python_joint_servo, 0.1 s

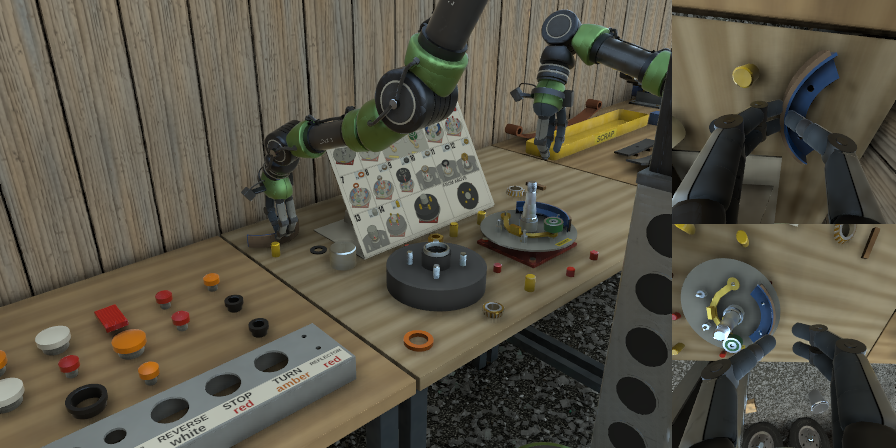R joints -3 -26 132 31 -110 89, 278 -181 197, 2 -17 -98, 25 -95 17, 18, tips 0 -18 145, 12 17 147, -12 17 146. L joints 9 20 53 11 -34 163, 630 293 33, 0 0 -100, 100 -2 0, 0, tips 0 8 144, 12 -8 147, -12 -8 146. Torso joints 837. Base. Camera -429 914 618, 73 -54 -43, -61 -79 -5
right.servo_j([-0.051, -0.457, 2.296, 0.544, -1.918, 1.547])
right.gripper.move(0.018)
right.move_thumb(0.000, -0.018, 0.145)
right.move_index(0.012, 0.017, 0.147)
right.move_middle(-0.012, 0.017, 0.146)
left.servo_j([0.153, 0.357, 0.924, 0.197, -0.599, 2.851])
left.gripper.move(0.000)
left.move_thumb(0.000, 0.008, 0.144)
left.move_index(0.012, -0.008, 0.147)
left.move_middle(-0.012, -0.008, 0.146)
torso.move(0.837)
base.move(0.000, 0.000, 0.000)

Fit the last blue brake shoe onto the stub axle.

right.move_middle(-0.012, 0.016, 0.146)
left.servo_j([0.150, 0.343, 0.967, 0.175, -0.626, 2.868])
left.move_thumb(0.000, -0.023, 0.123)
left.move_index(0.012, 0.021, 0.130)
left.move_middle(-0.012, 0.019, 0.131)
